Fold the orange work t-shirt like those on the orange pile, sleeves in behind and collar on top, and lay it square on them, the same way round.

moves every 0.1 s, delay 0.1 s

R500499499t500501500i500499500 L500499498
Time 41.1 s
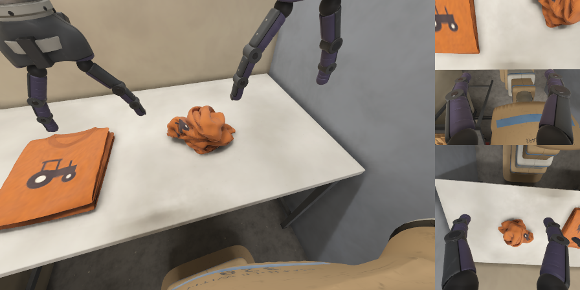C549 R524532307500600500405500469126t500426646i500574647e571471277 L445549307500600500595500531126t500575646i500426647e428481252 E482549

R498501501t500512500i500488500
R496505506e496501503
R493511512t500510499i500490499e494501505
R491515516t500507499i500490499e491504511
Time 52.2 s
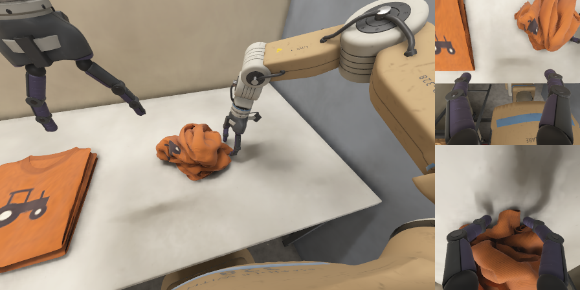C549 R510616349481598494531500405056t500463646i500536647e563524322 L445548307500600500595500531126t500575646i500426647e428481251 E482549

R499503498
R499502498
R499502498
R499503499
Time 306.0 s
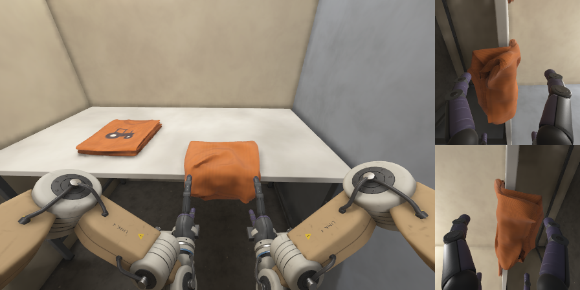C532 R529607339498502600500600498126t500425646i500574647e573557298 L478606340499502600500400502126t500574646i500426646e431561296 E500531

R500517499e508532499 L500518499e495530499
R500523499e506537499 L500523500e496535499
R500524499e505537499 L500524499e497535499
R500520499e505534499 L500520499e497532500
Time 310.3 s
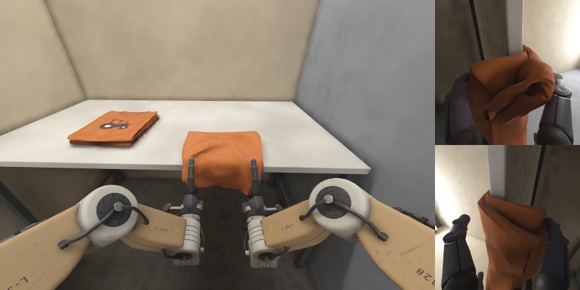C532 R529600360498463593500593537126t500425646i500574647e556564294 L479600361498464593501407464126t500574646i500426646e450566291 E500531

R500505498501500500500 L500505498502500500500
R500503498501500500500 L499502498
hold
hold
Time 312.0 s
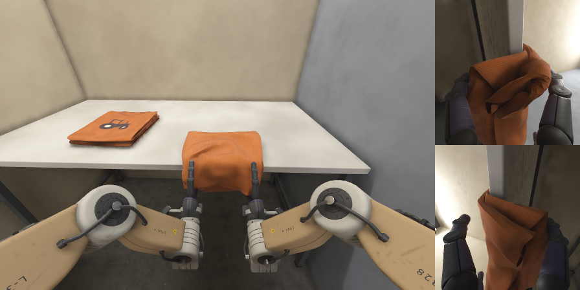C532 R529601358499465594500594535126t500427646i500573647e558564294 L479601359499465594501406465126t500573646i500427647e448565292 E500531

R500491494497500500500t500503499i500496499 L500491494497500500500t500496500i500504500
R500492494497500500500t500508500i500490500 L500491494497500500500t500497502i500507502
R500491493497500500500t500510500i500489500 L500491494496500500500t500484503i500526503
R500490493497500500500t500504501i500495501 L499491494496500500500t500492500i500504500
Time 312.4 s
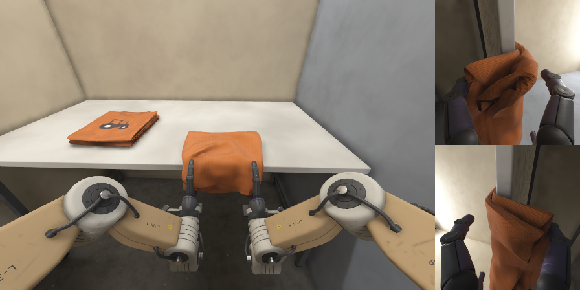C532 R529598355499470595499595530114t500434646i500565647e562561296 L479598356499470595500405470116t500567647i500435647e444562294 E500531

R500491493496500500500t500514502i500476502 L499491493496500500500t500494498i500499498
R500491493496500499500t500504500i500492500 L500491492496500500500t500498498i500501498
R500492492496500499500t500506499i500492499e512499501 L500492491496500500500t500495499i500508499
R500493490496500500500t500503498 L500493490496500500500t500492499i500510499
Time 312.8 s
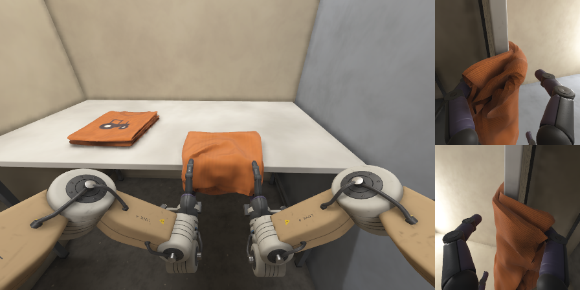C532 R529595353499475597500597525083t500447648i500547648e567558297 L479595354499476597501403476097t500557647i500443647e439560295 E500531

R500495489495500500500t500506499i500499499 L500494490496500500500t500495500i500508500
R500494489495500500500t500505500i500487499 L500494489495500500500t500485500i500522499
R500494489495500500500t500502500i500496500 L500495489495500500500t500495500i500509500
R500494490495500500500t500510500i500495500 L500494490495500500500t500494500i500505500
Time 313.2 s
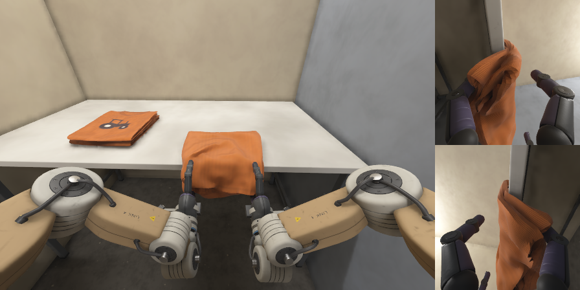C532 R529593349499483598500598517077t500451646i500545647e573558297 L479593350499483599501401483074t500547646i500457647e433559296 E500531

R500494491495500500500i500496500 L500493492495500500500t500496500i500499500
R500494492495499500500t500509500i500490500 L500493492495500500500t500493500i500505500
R499494493496499500500t500511500i500489500 L500494493496500500500t500489500i500505500
R500492494496500500500t500509499i500487498 L500493494496500500500t500495500i500505500
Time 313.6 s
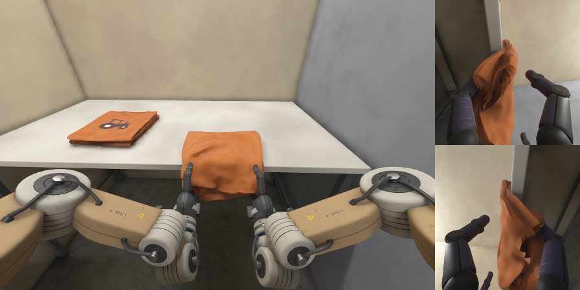C532 R529591346499491600500600509060t500461646i500538647e579559296 L479591347498491600501400491059t500539646i500463647e428561295 E500531

R500493496496500500500t500521495i500471491 L500492496497501500500t500495500i500505500
R500493497497500500500t500504499i500494499 L499493497497500500500t500494499i500509499
R499494497t500498501i500506502 L500495497t500484496i500523494
R500496497499500500500 L500497497499500500500t500495499i500508498
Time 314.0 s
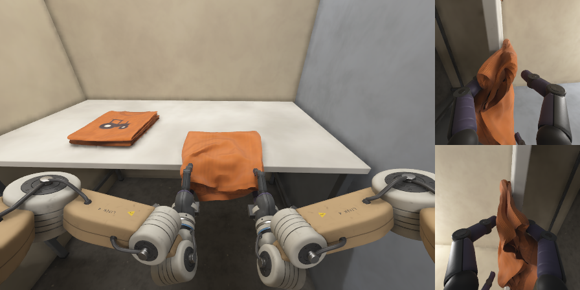C532 R529589344499496600500600504021t500478643i500516642e583559296 L479589345499497600501400497044t500531646i500470647e424561295 E500531

Lt500503501i500495501
hold
hold
hold
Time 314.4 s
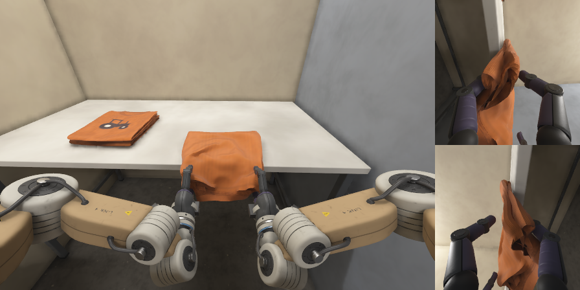C532 R529588344499498600500600502041t500471646i500529646e584559295 L479588345499498600501400498037t500528646i500474646e423562295 E500531

Lt500501500
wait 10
R499499499t500503500i500495499 Lt500497499i500504499
R499500500t500511497i500483495 L500499500t500488497i500517495
R500500500t500504500i500495500 L500500500t500496500i500504500
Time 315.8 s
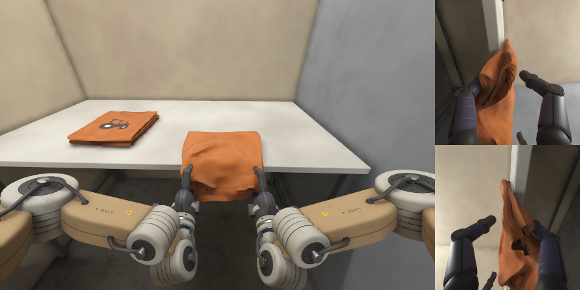C532 R529589344499497600500600503037t500473646i500527646e584559295 L479588345499498600501400498038t500528645i500473646e423562295 E500531

Rt500503501i500498501 L500500500t500498501i500502501
R500500499t500501502i500500503 L499500500t500499502i500500503
Rt500503501 L499500500t500497501
R500500499t500505500i500496500 L500500500t500496500i500504500
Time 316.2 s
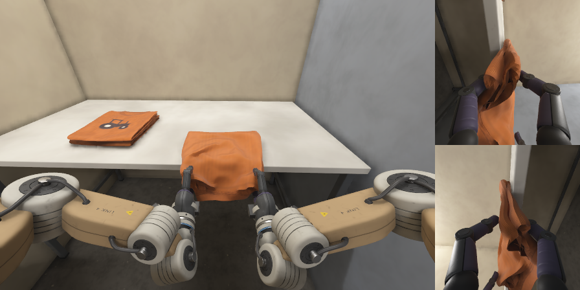C532 R529589344499497600500600503026t500478646i500521647e584559296 L479589345499497600501400497027t500522646i500479647e424562295 E500531

R500500499t500505500i500494500 L500500500t500495500i500506500
R500500500t500505500i500494500 L500500500t500495500i500506500
Rt500505500i500495500 Lt500495500i500505500
R500499499t500507497i500489496 Lt500495500i500505500
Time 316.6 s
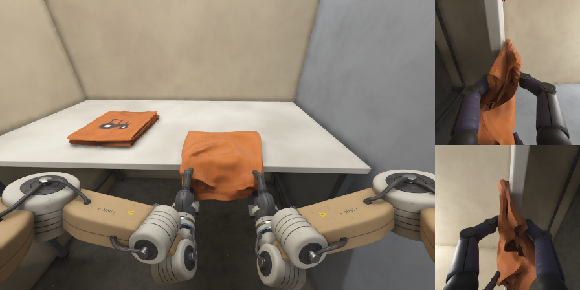C532 R529590344499497600500600503014t500484646i500515647e583559296 L479590346499497600501400497016t500517646i500484647e424561295 E500531

Rt500520491i500471485 L500499499t500487495i500519492
Rt500530482i500458470 Lt500475487i500536478
Rt500531481i500458468 Lt500467479i500546464
Lt500469480i500544466
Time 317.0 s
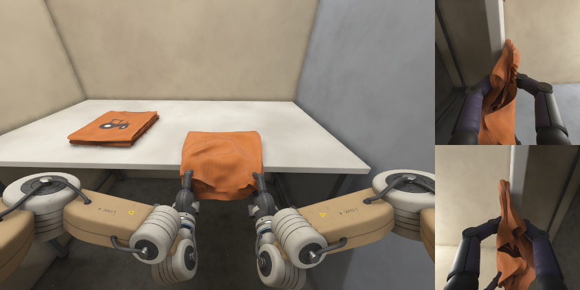C532 R529590344499497600500600503002t500491644i500510645e583559296 L479590346499497600501400498004t500510645i500490645e424561295 E500531

Ri500458468
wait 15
R499495500499500500500 L500495500499500500500
R499491501497500500500 L500491501498500500500
R500487502496500500500 L499487502496500500500
R500484502495500500500 L499484502495500500500
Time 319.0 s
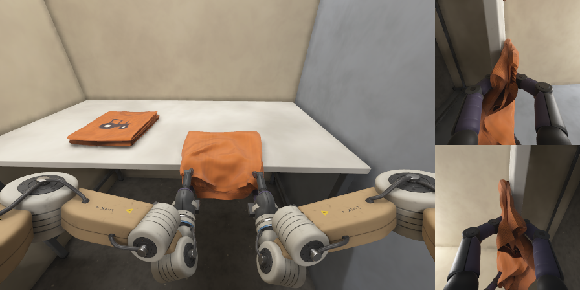C532 R529588345499499600500600501002t500491644i500510645e585559295 L479588346499499600500400499003t500510644i500490645e423561295 E500531

R499481503494499500500 L500481503493500500500
R499479504493499500500 L501479504493500500500
R499477504492499500500 L500477504493500500500
R499476504492500500500 L500476504492500500500
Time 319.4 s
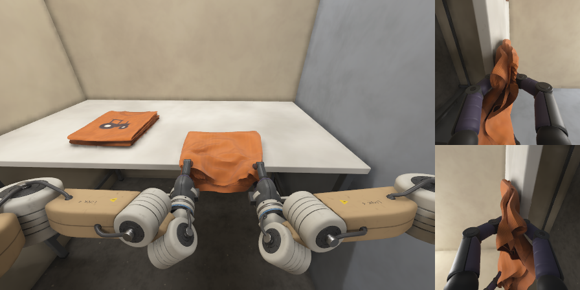C532 R529582347498508600500600492002t500491644i500510645e591560294 L479582348498509600500400509003t500510644i500490645e418564294 E500531

R498475505493499500500 L500476505492500500500
R498475505494499500500 L500476505493501500500
R499474506494499499500 L500475505494501500500
R499475506494500499500 L499476506494500500500
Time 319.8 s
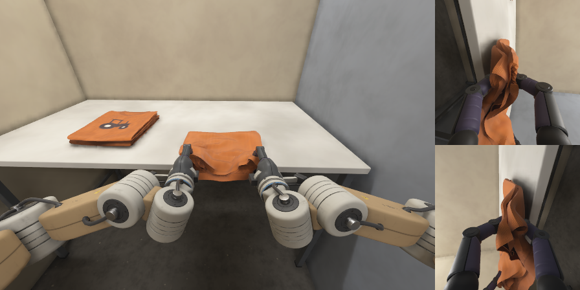C532 R529573349498521598500598479002t500491644i500510645e593573289 L479573350498521598500402521003t500510644i500490645e417574290 E500531

R500475507494500500500 L499476507494500500500
R500476506494500500500 L499477507494500500500
R500477506494500499500 L499477506494499500500
R499477507494500499500 L499477506494499500500
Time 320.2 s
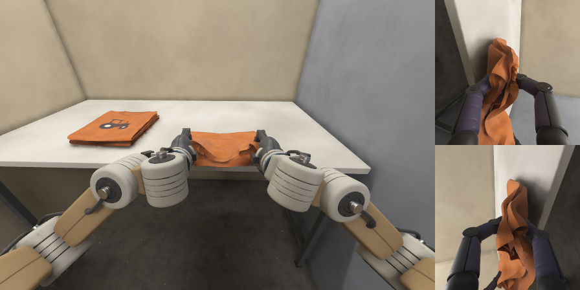C532 R529564352498532595500595468002t500491644i500510645e581586285 L479564354499532595499405532003t500510644i500490645e427582288 E500531

R499477507494501500500 L499477507494500500500
R500477507494501500500 L499478507493500501500
R500478507494500499500 L500478506493500501500
R500477507493500499500 L501477506494500500500
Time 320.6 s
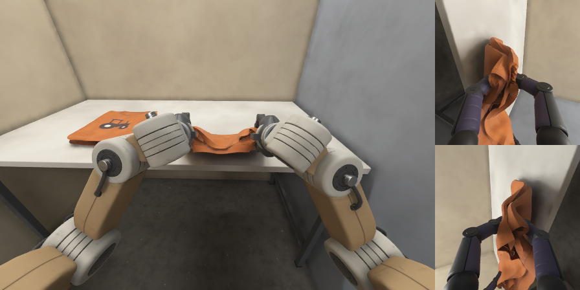C532 R529555356498541591500591459002t500491644i500510645e566584287 L478555357499542591499409542003t500509644i500490645e440580288 E500531

R500477507493501500500 L500477507494500500500
R499478506494501500500 L499478507494499500500
R499478507494500500500 L500478507494499500500
R500478507494500499500 L500478507494500500500
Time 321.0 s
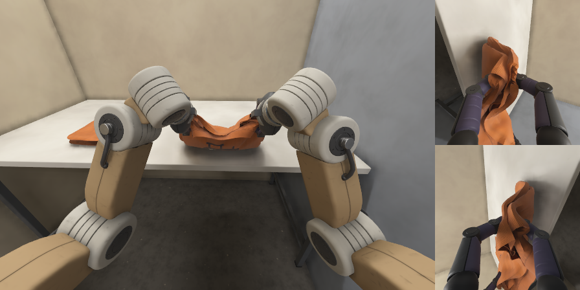C532 R529547359498551586501586449002t500491644i500510645e556575290 L478547360499551586499414551003t500509644i500490645e448571290 E500531

R500478507494500499500 L499478507494500500500
R500479506494500500500 L499479506494500500500
R500481506495500500500 L500481505495500500500
R500484505496500500500 L500483504496500500500
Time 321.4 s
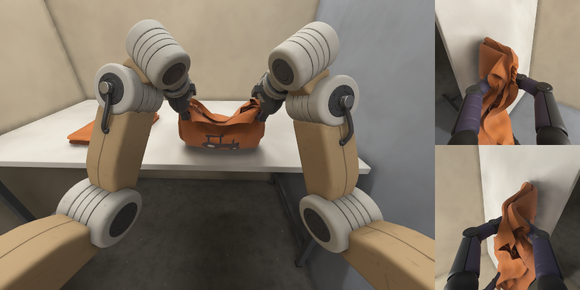C532 R529540362498558582501582442002t500491644i500510645e552563293 L478540363499558581499419558003t500509644i500490646e452559292 E500531

R500487503497500500500 L500487503497500500500
R500490501498500500500 L500490502498500500500
R500494500
hold
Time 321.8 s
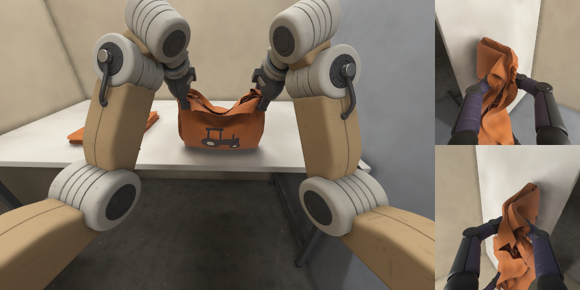C532 R529534364498563578501578437002t500491644i500510645e550555294 L479534366499563577499423563003t500509644i500490646e453550293 E500531

hold
hold
hold
hold
hold
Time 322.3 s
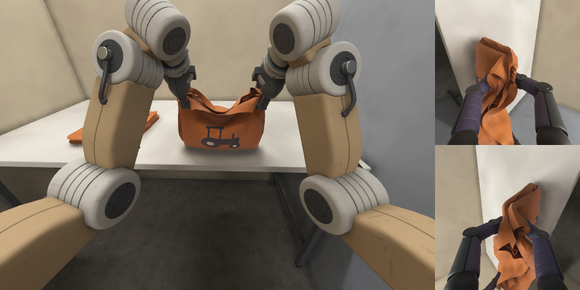C532 R529533365498563578501578437002t500491644i500510645e550555294 L479533366499563577499423563003t500509644i500490646e453550293 E500531

R500498499499500500500
L499497499
R500493498e501494500 L499493498e500492499
R500486498501500500500e500487498 L500486498e500483498
R500478497e499478497 L500478497e499476497
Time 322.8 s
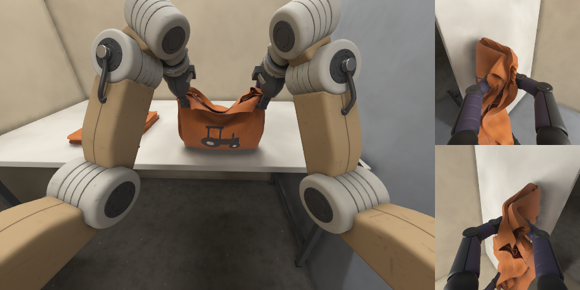C532 R529533365498564577501577436002t500491644i500510645e550554294 L478533366499563577499423563003t500509644i500490646e454549293 E500531

R500473497e499472497 L500473498e498471497
R500470498e499468498 L500471498e498467498
R499472499e500469498 L499472499e498468498
R499474499e500472498 L499474499e497471498
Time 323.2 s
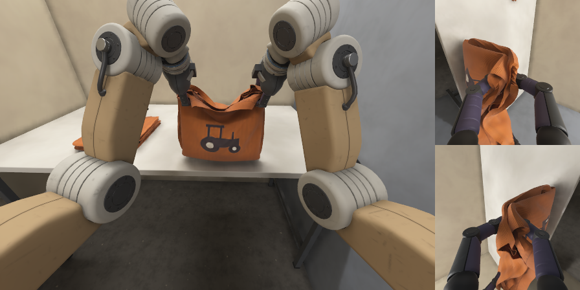C532 R529532366498563577501578437002t500491644i500510645e549552295 L478532368499563577499423563003t500509644i500490646e454547294 E500531

R500478499e501476498 L500478499e497475498
R500479499e501477498 L500479499e497476498
R500479499e502477498 L500479498e497476498
R500480499e502477498 L499480498e497476499
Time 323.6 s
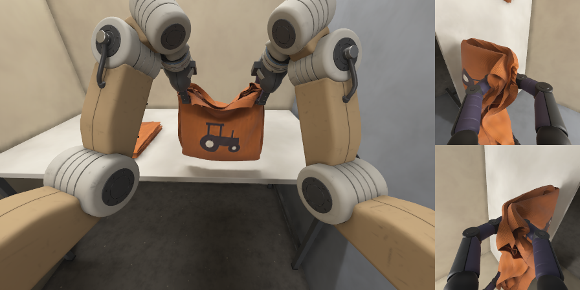C532 R529531368498563577501578437002t500491644i500510645e548551295 L479531370499563577499423563003t500509644i500490646e454545294 E500531

R500483499e502479498 L499482499e497478499
R500491499e501486499 L500490499e497485499
Re502494500 L500497499e498493501
R500499499499500500500 Le498497501
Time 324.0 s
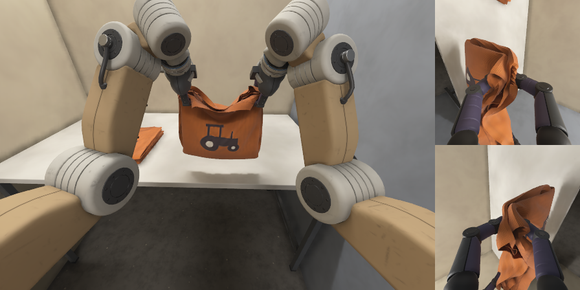C532 R528534370498563578501578437002t500491644i500510645e548552296 L478534371499563578499422563003t500509644i500490646e453546295 E500531

hold
hold
hold
hold
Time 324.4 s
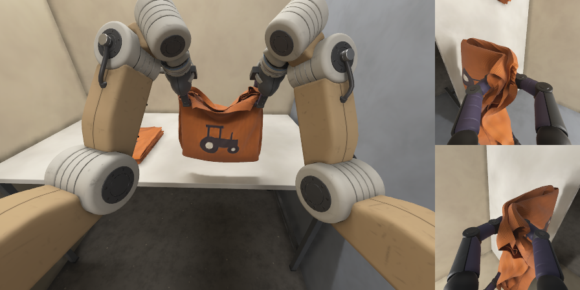C532 R528534370498564577501577436002t500491644i500510645e548551296 L478534371499563577499423563003t500509644i500490646e453545295 E500531

hold
hold
hold
hold
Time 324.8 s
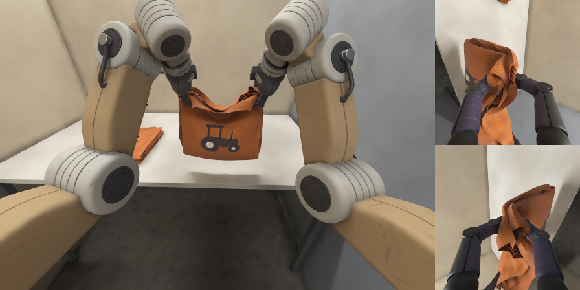C532 R528534370498564577501577436002t500491644i500510645e548551296 L478534371499563577499423563003t500509644i500490646e453545295 E500531

hold
hold
hold
hold
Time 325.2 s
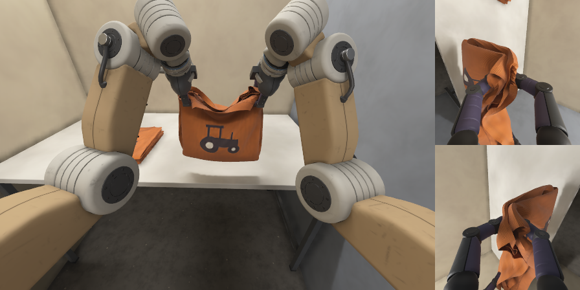C532 R528534370498564577501577436002t500491644i500510645e548551296 L478534371499563577499423563003t500509644i500490646e453545295 E500531

hold
hold
hold
R500499499501500500500 L500499499
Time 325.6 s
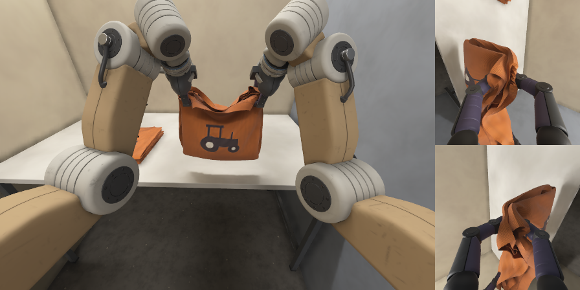C532 R528534370498564577501577436002t500491644i500510645e548551296 L478534371499563577499423563003t500509644i500490646e453545295 E500531

R500499502503500500500 L500499501502500500500
R501500506505500500500 L499500505505500500500
R501501508507500500500 L499501508507500501500
R500502510508500500500 L500501510508501501500
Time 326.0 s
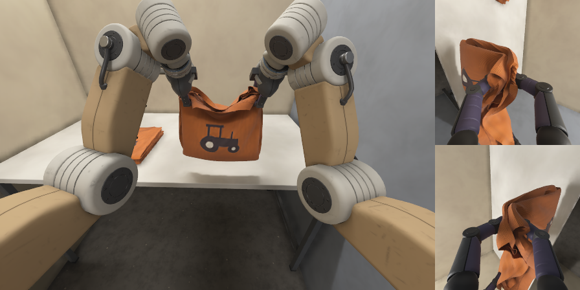C532 R529534372498561580501580439002t500491644i500510645e550552296 L478534373499561579498420561003t500509644i500490646e452546295 E500531

R500501512509500500500 L500501511509501500500
R500502513510500500500 L499502512509500500500
R500502513510500500500 L499503512510500500500
R500502512509499500500 L500502511509501500500
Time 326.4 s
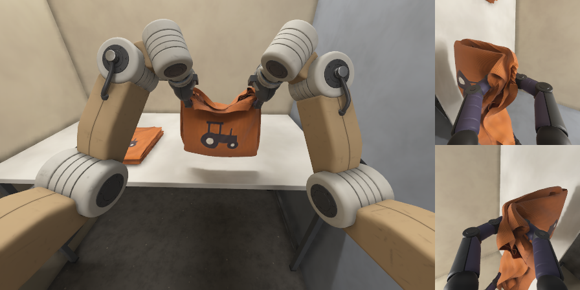C532 R529535377499550587501587450002t500491644i500510645e556556297 L478535378498551586499414551003t500509644i500490645e446549297 E500531

R500501510508499500500 L500501508507501500500
R501501507506500500500 L500500505506500500500
R501500503504500500500 L499500503504500500500
R500498500
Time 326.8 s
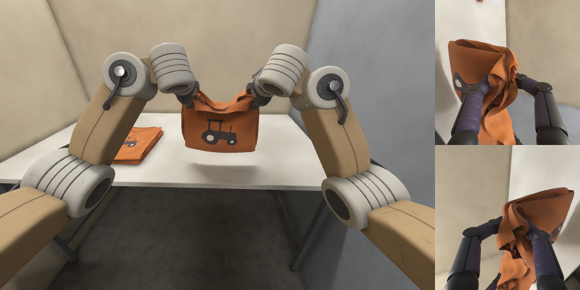C532 R529536383499540592501592460002t500491644i500510645e564558298 L478536383498541591500409541003t500510644i500490645e439550298 E500531

hold
hold
hold
hold
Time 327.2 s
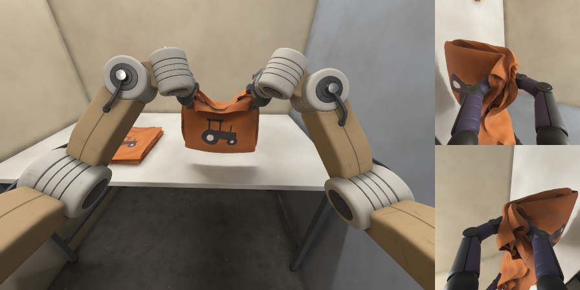C532 R529536383499539592501592461002t500491644i500510645e565558298 L478536384498540592500408540003t500510644i500490645e438551298 E500531

hold
hold
hold
L500498498
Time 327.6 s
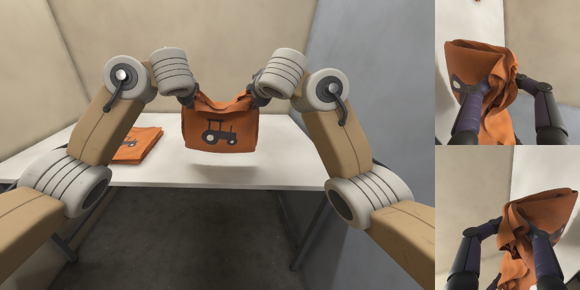C532 R529536383499539592501592461002t500491644i500510645e565558298 L478536384498540592500408540003t500510644i500490645e438551298 E500531

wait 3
L500498498e496487502
Le494476502
Le494472500
Le494471499
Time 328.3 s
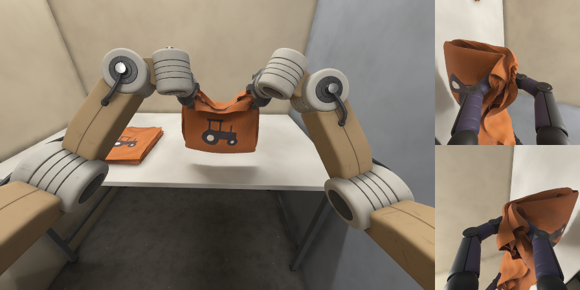C532 R529536383499539592501592461002t500491644i500510645e565558298 L479536384498539592500408539003t500510644i500490645e437546298 E500531

R500498498 Le493467497
Le493467495
Le495469495
Le496470493
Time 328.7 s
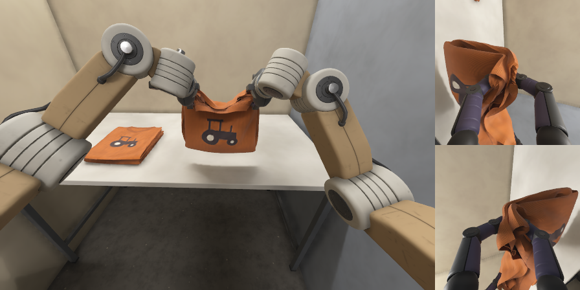C532 R529536383499539592501592461002t500491644i500510645e565558298 L478536384498539592500408539003t500510644i500490645e435534297 E500531

L500498498e497471491
Le499472490
Le502474490
Le503475489
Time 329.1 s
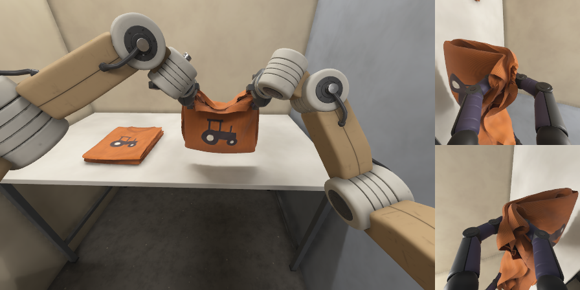C532 R529536383499539592501592461002t500491644i500510645e565558298 L478536384498539592500408539003t500510644i500490645e433521294 E500531

Le506475488
Le507477487
L499499498
hold
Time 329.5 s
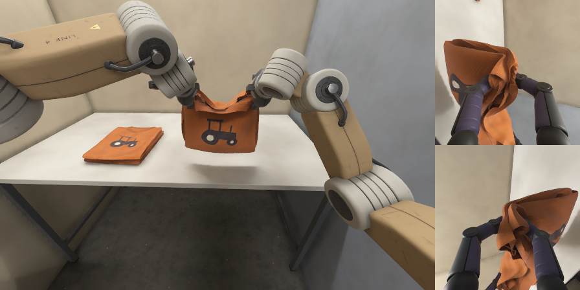C532 R529536383499539592501592461002t500491644i500510645e565558298 L478536384498539592499408539003t500510644i500490645e435510289 E500531

hold
hold
hold
hold
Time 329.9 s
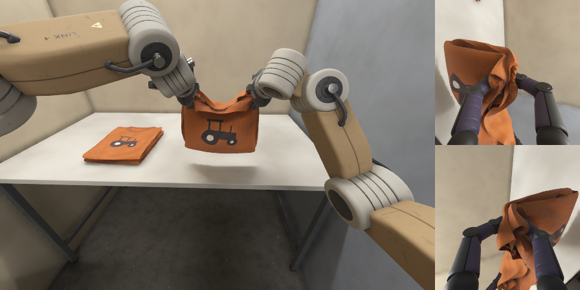C532 R529536383499539592501592461002t500491644i500510645e565558298 L478536384498540592499408540003t500510644i500490645e435509288 E500531

hold
hold
hold
Re504491502
Re506482503
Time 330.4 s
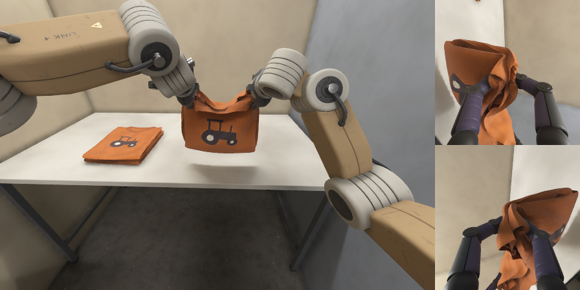C532 R529536383499539592501592461002t500491644i500510645e565558298 L478536384498540592500408540003t500510644i500490645e435509288 E500531

Re508479504
Re509475503
R500499498e510472502
Re512469502
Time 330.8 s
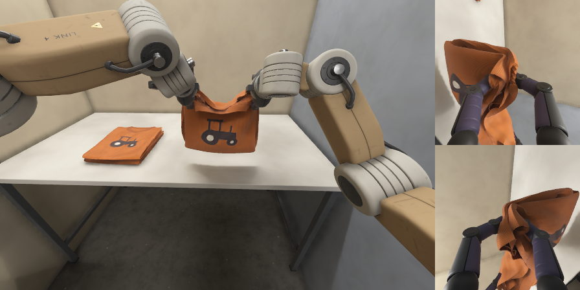C532 R529536383499538593501593462002t500491644i500510645e567551299 L478536384498539592500408539003t500510644i500490645e435509288 E500531

R501499497e513467499
Re513467497
Re511469496
Re510469494
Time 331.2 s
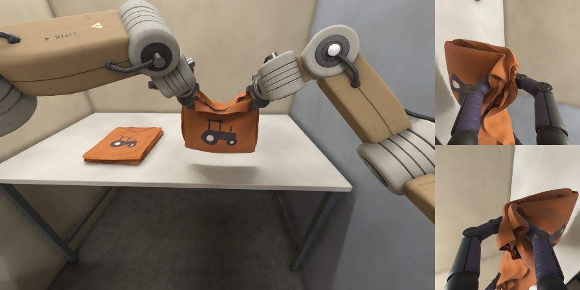C532 R528536383499538593501593462002t500491644i500510645e572538299 L478537384498539592500408539003t500510644i500490645e435509288 E500531

R501498498e508469493
Re507469491
Re504470490
R500499498499500500500e500470489
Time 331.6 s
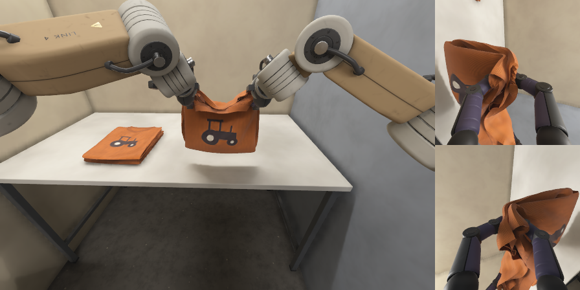C532 R529536383499538593501593462002t500491644i500510645e576525296 L478536384498540592500408540003t500510644i500490645e435509288 E500531

Re497479492
hold
R500499498
hold
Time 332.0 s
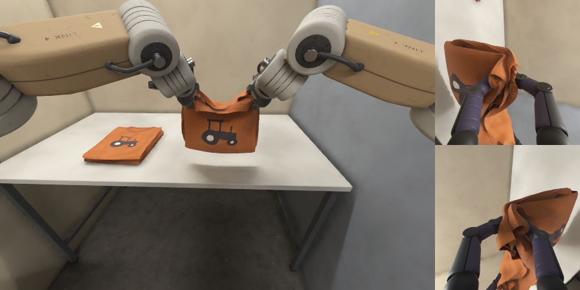C532 R529536383499538592501592462002t500491644i500510645e576515293 L478536384498540592500408540003t500510644i500490645e435509288 E500531

hold
hold
hold
hold
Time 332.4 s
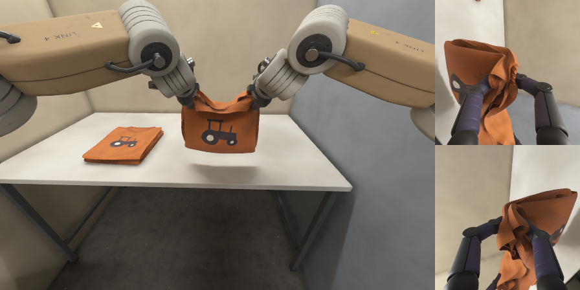C532 R529536383499539592501592461002t500491644i500510645e576515293 L478536384498540592500408540003t500510644i500490645e435509288 E500531

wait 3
R500498494499500500500 L499498493499500500500
R499498489497500500500 L499497488497500500500
R499497483495500500500 L499497483496500500500
R498496479494500500500e496489495 L499497479494500500500e500491494
